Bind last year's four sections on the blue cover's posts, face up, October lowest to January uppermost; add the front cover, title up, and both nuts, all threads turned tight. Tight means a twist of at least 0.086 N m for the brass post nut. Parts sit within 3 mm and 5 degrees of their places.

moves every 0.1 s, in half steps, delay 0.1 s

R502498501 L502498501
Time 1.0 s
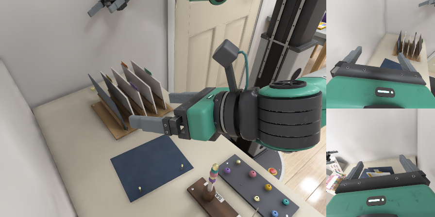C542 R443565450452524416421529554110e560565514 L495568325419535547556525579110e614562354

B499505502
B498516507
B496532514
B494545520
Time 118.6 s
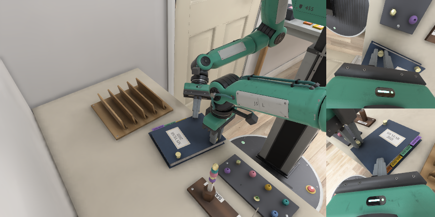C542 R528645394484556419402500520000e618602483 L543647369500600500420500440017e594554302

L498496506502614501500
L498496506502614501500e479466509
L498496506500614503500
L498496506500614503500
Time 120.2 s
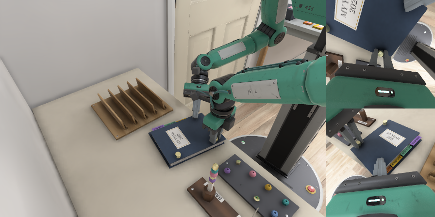C542 R528645394484556419402500520000e618602483 L543647369500600499573500568017e583537307

hold
L499496504502500501510
hold
hold
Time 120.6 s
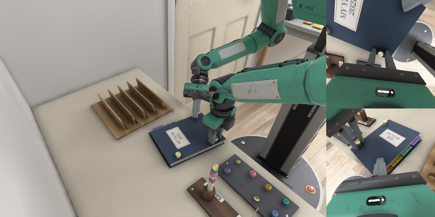C542 R528645394484556419402500520000e618602483 L543647370500600500574500567027e583536307

hold
L502498501500492500500
L502498501500454500500e501502498
L502498501500412500500
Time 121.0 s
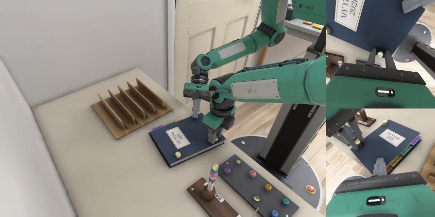C542 R528645394484556419402500520000e618602483 L543647370500600500571500571027e583537307

L501498498500388500500
L501500498500384500500
L501500498500384500500e513522492
L503500500500386500500
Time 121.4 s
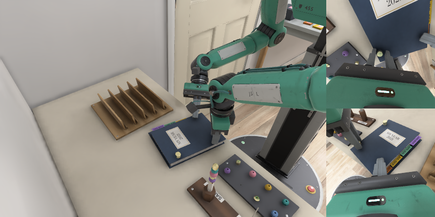C542 R528645394484556419402500520000e618602483 L543647370500600500500500600027e585540305

L502498501500384500500
L503500500501384498500
L501498498500384500500e519528491
L501500498500384500500
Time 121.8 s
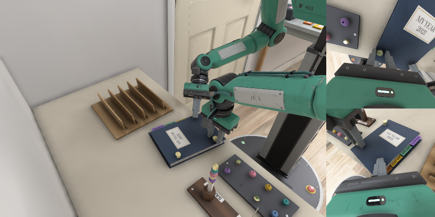C542 R528645394484556419402500520000e618602483 L543647370500600500426500568027e589546303

L503500500500384500500e516528494
L503500500500386500500
L502498501500384500500
L503498500501384498500e521534498
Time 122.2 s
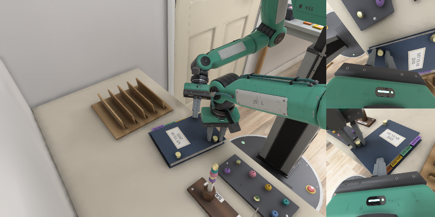C542 R528645394484556419402500520000e618602483 L543647370500600500400500492027e592552302

L503500500501384498500
L500500500500386500500
L501500498498386499500e522536504
L503498500500384500500
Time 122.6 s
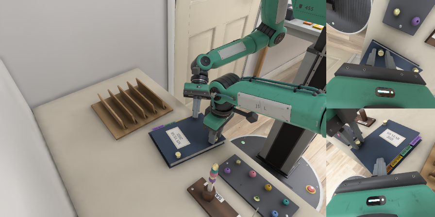C542 R528645394484556419402500520000e618602483 L543647370500600500448500415027e598562302

L503498500500384500500
L502500501500384500500e526540509
L500500500500384500500
L501500498500384500500
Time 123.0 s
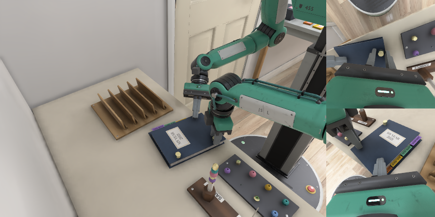C542 R528645394484556419402500520000e618602483 L543647370500600500518500402027e603568303

L503500500500386500500e528540515
L503500500500386500500
L502500501500384500500
L503500500500384500500e530544524
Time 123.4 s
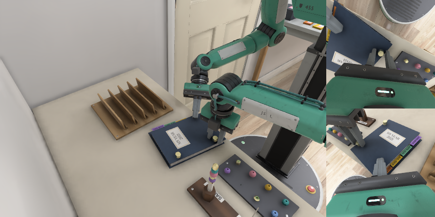C542 R528645394484556419402500520000e618602483 L543647370500600500584500446027e609576306

L502498501498384499500
L503498500498390499500e526538529
L503500500500416500500
L504500498499446502500
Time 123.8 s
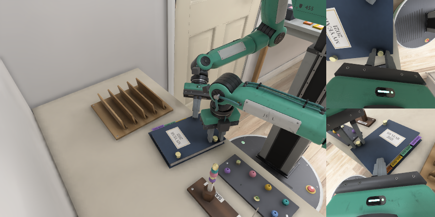C542 R528645394484556419402500520000e618602483 L543647370501600500597499523027e615586312

L504500498499474502500
hold
hold
L502500501500500500487
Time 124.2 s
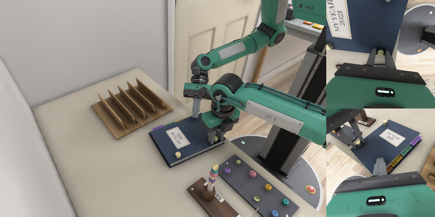C542 R528645394484556419402500520000e618602483 L543647370500600500592500540027e618588314

hold
hold
hold
L502498501500508500500
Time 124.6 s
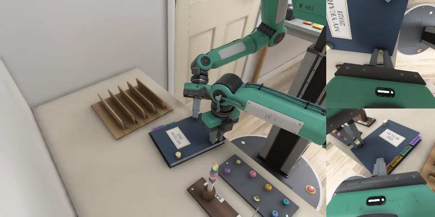C542 R528645394484556419402500520000e618602483 L543647370500600500592500540017e618588314

L502498501500544500495e486480482
L502498501500584500500
L502498501500608500500
L502498501500612500500e469456471
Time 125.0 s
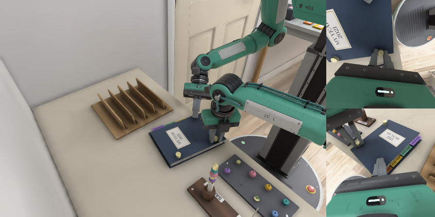C542 R528645394484556419402500520000e618602483 L543647370500600500600500501017e615585311

L503498502500612500500
L503496502500610500500
L503496502500608500500e470458481
L504496501500610500500
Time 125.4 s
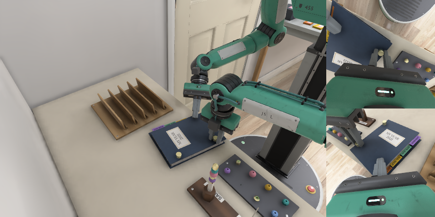C542 R528645394484556419402500520000e618602483 L543647370500600500570500429017e609577306

L503496500500610500500
L503496500500612500500e469456488
L503496500500610500500
L502496497500610500500
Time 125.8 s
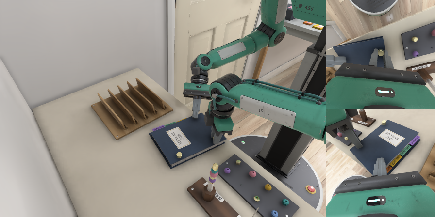C542 R528645394484556419402500520000e618602483 L543647370500600500499500400017e603568303

L502496497499610502500e473458493
L502496497499610502500
L502496497499610502500
L501496496497610500500
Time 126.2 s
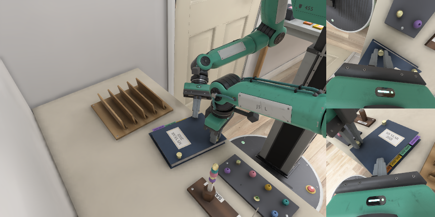C542 R528645394484556419402500520000e618602483 L543647370500600501422501438017e597558301

L501496496497610500500e473460503
L499496494499612502500
L498496496499612502500
L498496496499610502500e479464505
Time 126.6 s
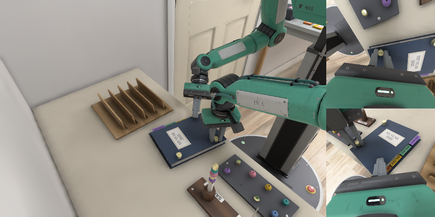C542 R528645394484556419402500520000e618602483 L544647370501600501400501503017e593553302

L497494498499610502500
L497494498499610502500
L497494500500610503500e480468508
L499494502500610503500
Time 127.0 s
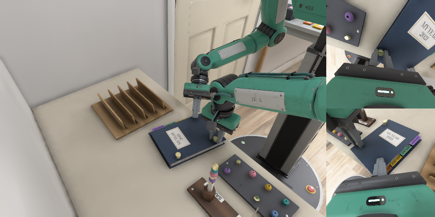C542 R528645394484556419402500520000e618602483 L544647370501600500432501573017e589547303

L496494502500610503500
L498494503500610503500
L498494503500612503500e485474511
L499494504502612501500
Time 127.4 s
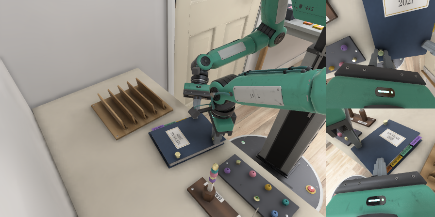C542 R528645394484556419402500520000e618602483 L544647369500600500503500600017e586541304

L498494506502612501500
L498494506502604501500e485474511
L499494504500568503500
hold
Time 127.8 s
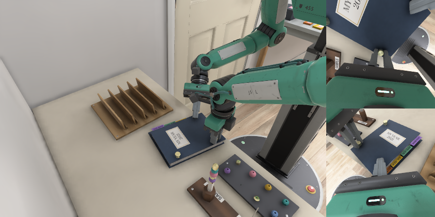C542 R528645394484556419402500520000e618602483 L544647369501600500571500571017e583536307

hold
hold
L499494504500500500510
hold
hold
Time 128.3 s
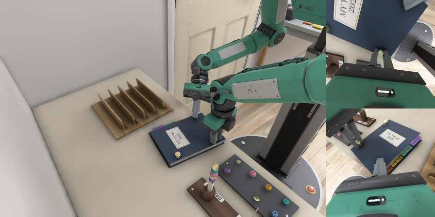C542 R528645394484556419402500520000e618602483 L543647369500600500574500567027e582535307

L502498501
L502500501502474501500
L502500501502430501500
L503498500500398500500
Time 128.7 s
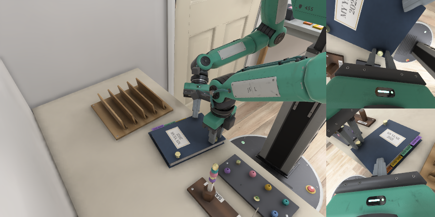C542 R528645394484556419402500520000e618602483 L543647370500600500570500572027e582535307

L503498500501386498500e514524491
L501500498500384500500
L501500498500384500500
L503500500500384500500e513526492
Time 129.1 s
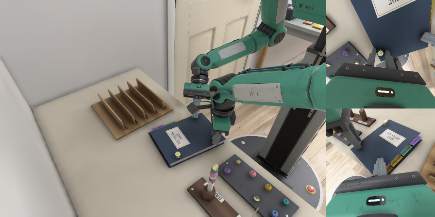C542 R528645394484556419402500520000e618602483 L543647370500600500490500599027e586542304

L502498501500386500500
L500498500500384500500
L502498501500384500500e517528493
L503500500500384500500
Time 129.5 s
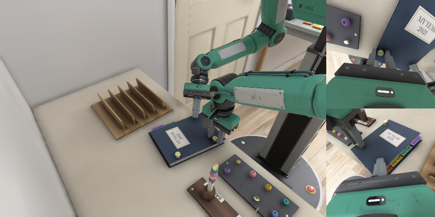C542 R528645394484556419402500520000e618602483 L543647370500600500426500568027e589546303

L503500500500384500500
L501500498501384498500e521532495
L500498500501386498500
L501498498500384500500
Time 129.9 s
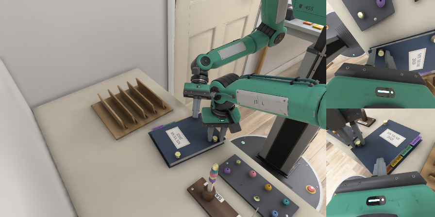C542 R528645394484556419402500520000e618602483 L543647370500600500400500491027e593553302

L503500500500384500500
L503500500500384500500e522536501
L503500500500386500500
L503498500500384500500
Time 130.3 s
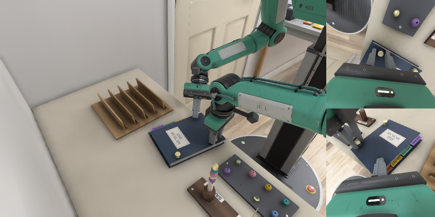C542 R528645394484556419402500520000e618602483 L543647370500600500439500420027e598560301

L502500501500384500500e524538508
L502500501500384500500
L500500500500386500500
L503500500500384500500e528542513
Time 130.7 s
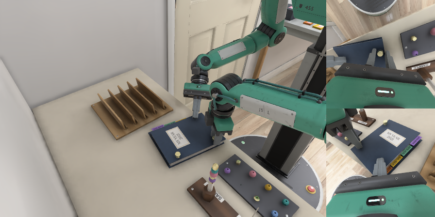C542 R528645394484556419402500520000e618602483 L543647370500600500528500404027e605571303

L501498498500386500500
L501498498500386500500
L503500500500384500500e531542522
L503500502500384500500
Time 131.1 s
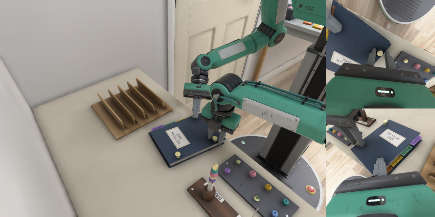C542 R528645394484556419402500520000e618602483 L543647370500600500589500455027e611579307

L502500501500384500500e529542528
L503500500500400500500
L501500498500430500500
L502500501500462500500
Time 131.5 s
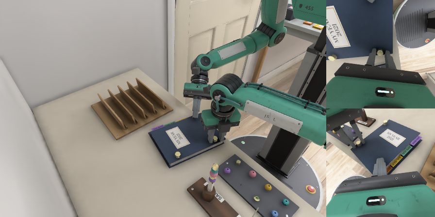C542 R528645394484556419402500520000e618602483 L543647370500600500596500529027e617587312

L502500501498484499500
hold
hold
L501498498499502502487
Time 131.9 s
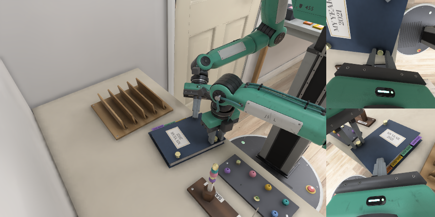C542 R528645394484556419402500520000e618602483 L543647370501600500592500540027e617588313

hold
hold
hold
L502500501502524501500e491488489
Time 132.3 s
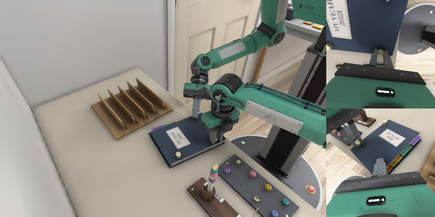C542 R528645394484556419402500520000e618602483 L543647369500600500592500539017e617588313

L502498501502566501495
L502498501500598500500
L502498501500608500500e467456474
L503498502500610500500
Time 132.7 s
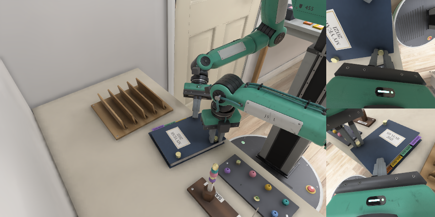C542 R528645394484556419402500520000e618602483 L543647369500600500600500491017e612581308

L503498502500612500500
L503498502500612500500e470458481
L504498501500610500500
L504498501500610500500
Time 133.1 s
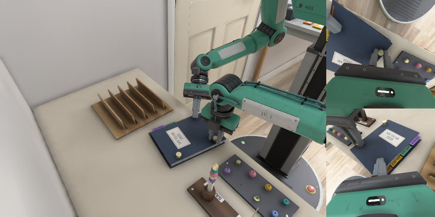C542 R528645394484556419402500520000e618602483 L543647370500600500571501429017e608575305

L506496499498610499500e469456488
L506496499498610499500
L504496498500612500500
L504496498500612500500e473458493
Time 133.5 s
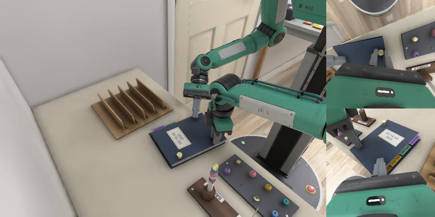C542 R528645394484556419402500520000e618602483 L543647370500600500499500400017e602566302

L502496497499612502500
L502496497499610502500
L501496496499610502500e476460500
L501496496499612502500
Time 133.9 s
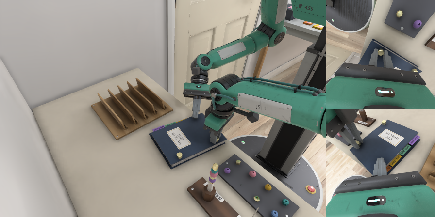C542 R528645394484556419402500520000e618602483 L543647370500600501428500431017e597559301

L500496497499612502500
L500496500499610502500
L498496499499610502500e475464507
L498496499499610502500
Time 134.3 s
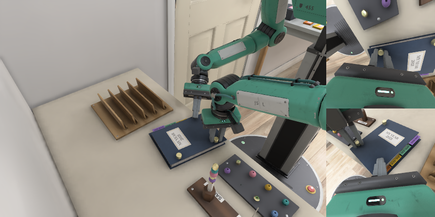C542 R528645394484556419402500520000e618602483 L544647370500600501400500503017e593552302

L497496500499610502500
L497496500499612502500e479466509
L496496502500612503500
L496496502500610503500
